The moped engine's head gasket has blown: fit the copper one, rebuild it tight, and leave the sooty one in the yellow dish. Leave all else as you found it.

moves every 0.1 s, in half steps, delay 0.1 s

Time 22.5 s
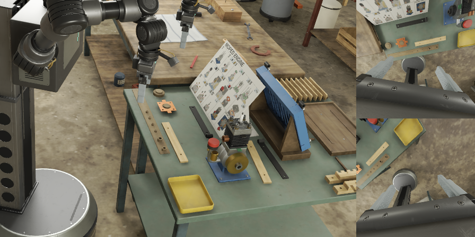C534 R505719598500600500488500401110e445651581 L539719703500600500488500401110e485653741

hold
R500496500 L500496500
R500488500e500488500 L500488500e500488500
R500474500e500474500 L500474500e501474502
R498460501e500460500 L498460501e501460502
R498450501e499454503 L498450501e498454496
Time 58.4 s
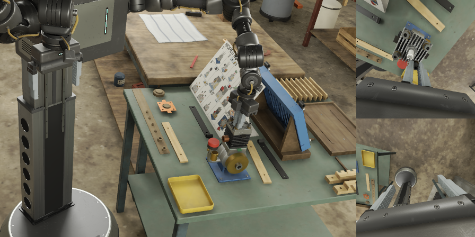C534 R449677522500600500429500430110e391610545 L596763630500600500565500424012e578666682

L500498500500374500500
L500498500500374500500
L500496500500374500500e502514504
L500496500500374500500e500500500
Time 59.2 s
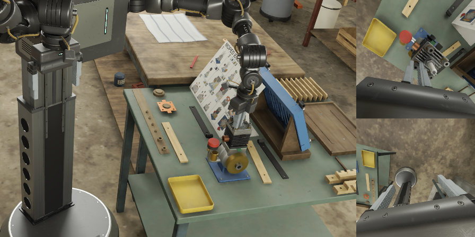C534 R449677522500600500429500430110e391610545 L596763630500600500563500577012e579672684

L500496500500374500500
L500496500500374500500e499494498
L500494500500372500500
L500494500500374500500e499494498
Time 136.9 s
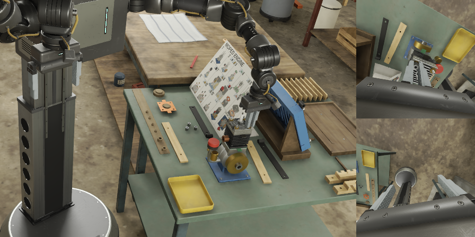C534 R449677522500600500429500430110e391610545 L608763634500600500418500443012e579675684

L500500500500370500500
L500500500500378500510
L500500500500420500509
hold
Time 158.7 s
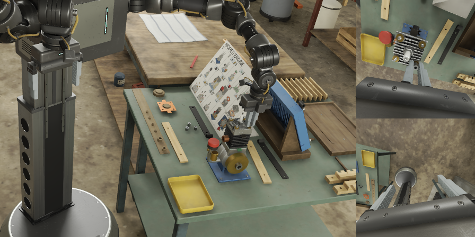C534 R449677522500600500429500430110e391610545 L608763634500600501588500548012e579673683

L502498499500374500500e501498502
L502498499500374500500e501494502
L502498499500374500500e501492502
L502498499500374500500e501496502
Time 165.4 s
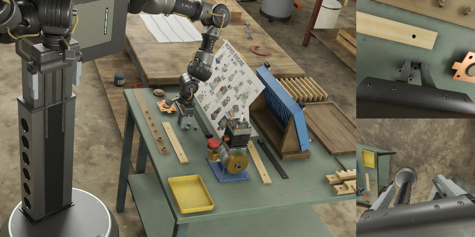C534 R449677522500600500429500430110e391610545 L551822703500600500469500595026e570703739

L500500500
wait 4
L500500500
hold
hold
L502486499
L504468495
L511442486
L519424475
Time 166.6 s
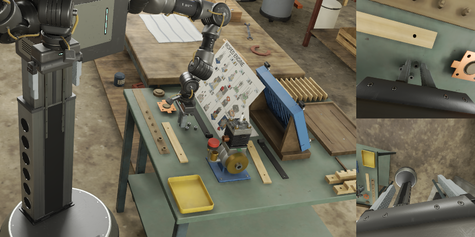C534 R449677522500600500429500430110e391610545 L552819702500600500468500595026e570702740

L529410460
L536408452501500502540
L540408446501500502540e517456480
L543408444500500500540
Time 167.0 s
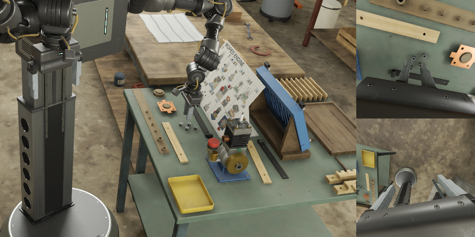C534 R449677522500600500429500430110e391610545 L557802695500600500469500595027e571694742

L544406442500500500540
L543408444502500499536
L541408443
L543406442
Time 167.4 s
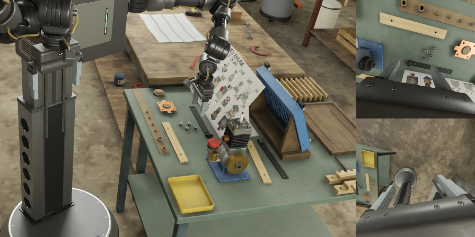C534 R449677522500600500429500430110e391610545 L565784684500600499468500595085e574686737

L543408442e516448461
L543408442e515432454
L542408445e511416452
L542406445e506416450
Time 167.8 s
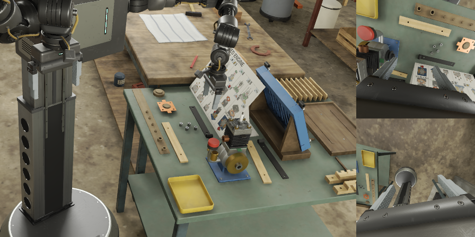C534 R449677522500600500429500430110e391610545 L574765673500600500469500595092e577675729

L543408442e501418450
L544416442e499428445
L548438435e501450436
L552464431e503470427
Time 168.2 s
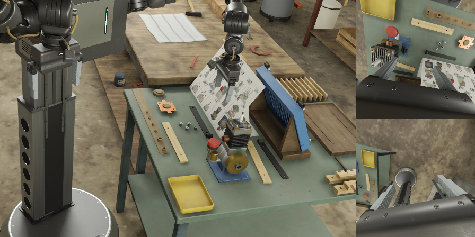C534 R449677522500600500429500430110e391610545 L582747661500600500469500595092e577659719

L559498423e507492416
L562524419e506504405
L553548428e507524411
L543566442
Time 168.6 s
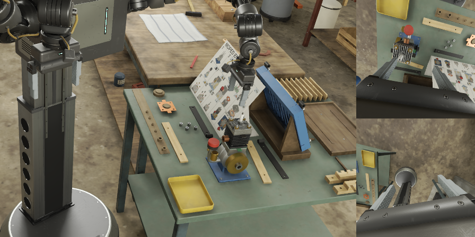C534 R449677522500600500429500430110e391610545 L594744647500600500469500595092e578656702

L526582467
L512594487
L504588498
L501570502
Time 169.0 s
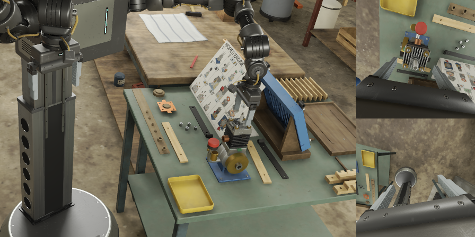C534 R449678521500600500429500430110e391610545 L600759638500600501469499595092e579665690

L500544500
L498524501
hold
hold
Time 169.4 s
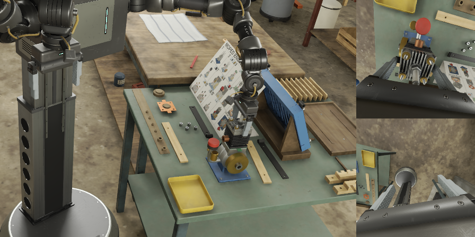C534 R449677522500600500429500430110e391610545 L600770638500600500469500595092e580672689

hold
L500500500500500500460
L500500500500500500460
L500500500500500500460
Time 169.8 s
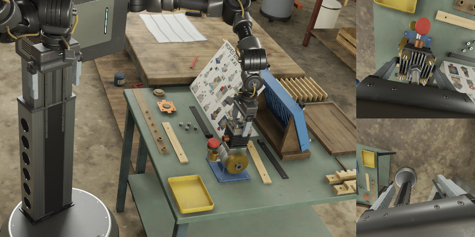C534 R449677522500600500429500430110e391610545 L600770638500600500469500595088e580672689

L500500500500500500460
L500500500500500500490
L500500500500500500490
L500500500500500500490
hold
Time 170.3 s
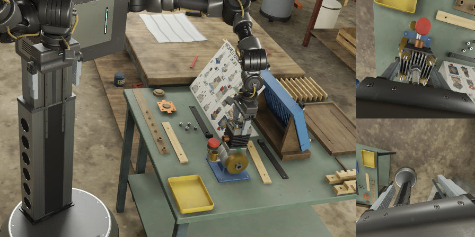C534 R449677522500600500429500430110e391610545 L600770638500600500469500595073e580672689

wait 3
L500494500
L500490500
L500478500
L498468501
L498458501
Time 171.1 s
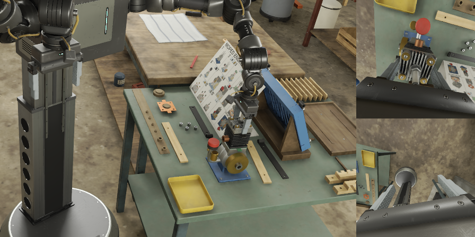C534 R449677522500600500429500430110e391610545 L600768638500600500469500595073e580671689

L498450501
L500440500
L498434501
L494428505
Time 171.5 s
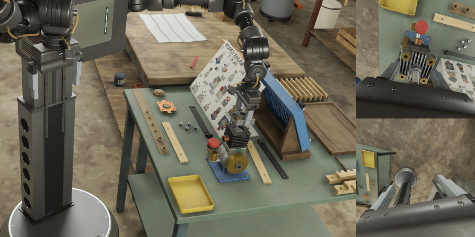C534 R449677522500600500429500430110e391610545 L600758638500600500469500595073e580666691

L485430514
L473442531
L461460547
L448478560e496484572
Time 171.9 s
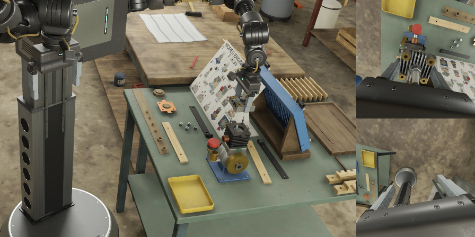C534 R449677521500600500429500430110e391610545 L596746642500600500469500595073e579659696

L441490568501502502500e492480573
L434498574e491484579
L433498575e491496579
L431500576e489506580
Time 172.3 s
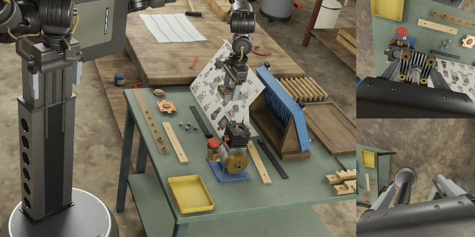C534 R449677522500600500429500430110e391610545 L583744658500600500469500595073e577656715

L433498572e487510576
L440504567e488514569
L447512558e490518555
L462524544e494522541
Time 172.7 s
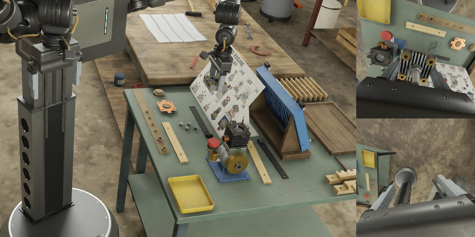C534 R449677522500600500429500430110e391610545 L572744670500600500470500595073e575658726

L472536530500502500500e497524526
L487550514e503524505
L494558505e507532496
L500560500
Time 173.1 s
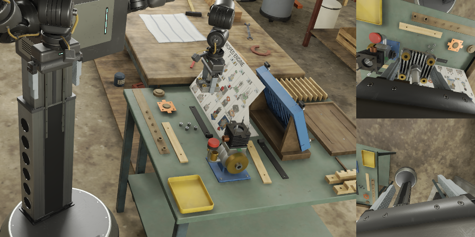C534 R449677522500600500429500430110e391610545 L567753675500600500470500595073e575662731

L500562500
L500562500
L498560501
L498560501
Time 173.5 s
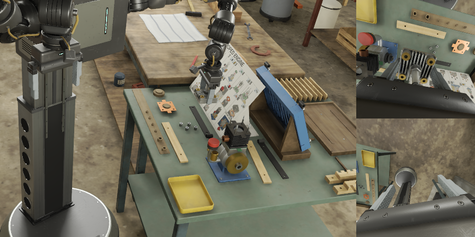C534 R449677522500600500429500430110e391610545 L567766675500600500470500595073e577669729

L497560499e505544493
L500560500e504548495
L500560500
L500560500
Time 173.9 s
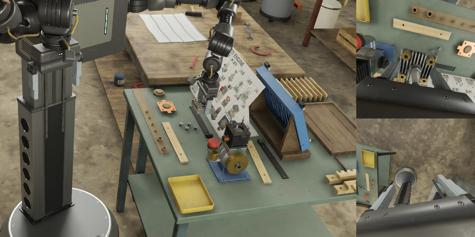C534 R449677522500600500429500430110e391610545 L567778675500600500470500595073e578678727

L497560499
L498560501
L498560501
L500560500
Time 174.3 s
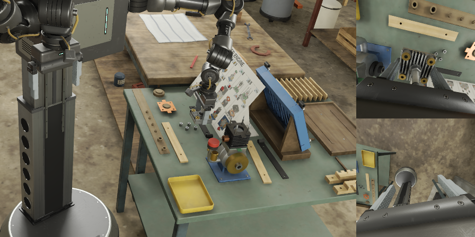C534 R449677522500600500429500430110e391610545 L567791675500600500470500595073e578685724

L499558498
L499560498
L500560500e499534476
L500560500e497536481
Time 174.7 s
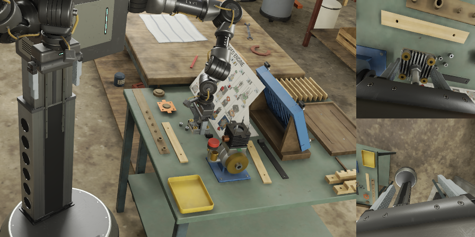C534 R449677522500600500429500430110e391610545 L567804675500600500470500595073e578692720

L500556500e493544490
L498552501
L500546500
L500536500
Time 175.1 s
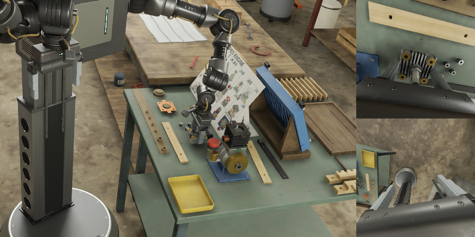C534 R449677522500600500429500430110e391610545 L567816675500600500470500595073e577701717

L498526501
L499514498
L500508500
hold
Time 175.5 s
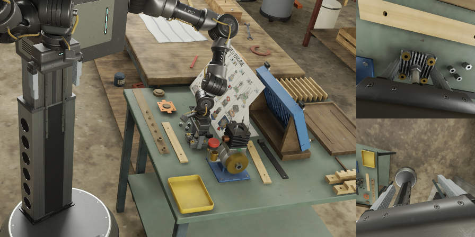C534 R449677522500600500429500430110e391610545 L567821675500600500470500595073e576705715

hold
hold
L498502501500500500519
hold
hold
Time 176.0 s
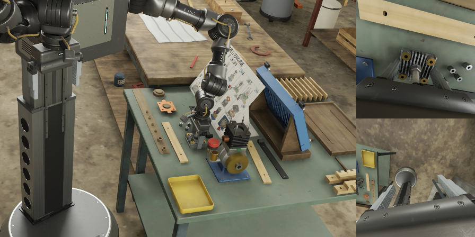C534 R449677522500600500429500430110e391610545 L567821675500600500470500595077e576705715

hold
hold
hold
L500484500
L502466499
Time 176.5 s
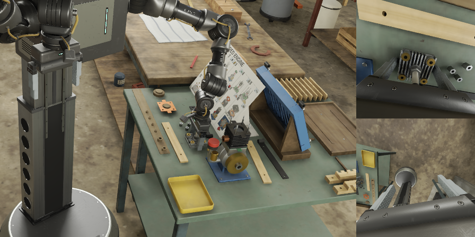C534 R449677522500600500429500430110e391610545 L567822675500600500470500595092e576705715

L504438498
L504416495500500500518
L510398488
L513392482e509434513
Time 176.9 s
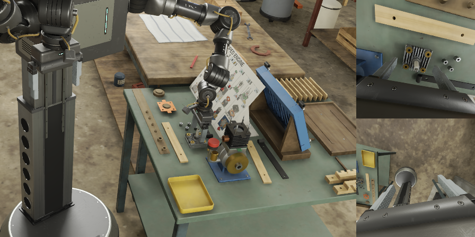C534 R449677522500600500429500430110e391610545 L568808675500600500470500595099e577699719

L519388479501498502500
L520388477
L521388476
L521390476
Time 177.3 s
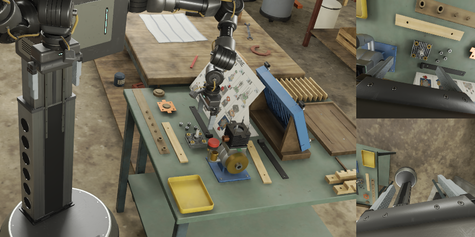C534 R449677522500600500429500430110e391610545 L572786670500600500469500595110e579686722

L521390476
L522394473e501442488
L531410464e503436474
L543430451e504442455
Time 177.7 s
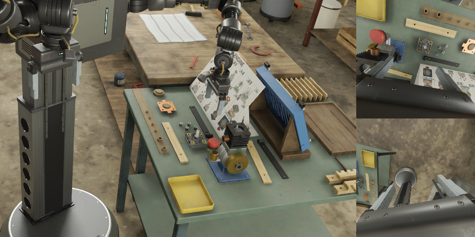C534 R449677522500600500429500430110e391610545 L576765665500600500469500595110e579675722

L557456435e507460438
L568478423
L575494417500498500500
L572500416
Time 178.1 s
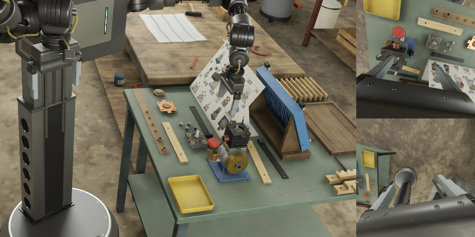C534 R448677522500600500429500430110e391610545 L588757652499600500469500595110e580667710

L559514432
L545528448
L526534471
L512532487
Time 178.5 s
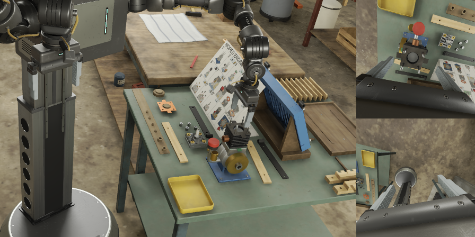C534 R449677521500600500429500430110e391610545 L599761639499600500469500595110e580670692

L504520498
hold
hold
hold
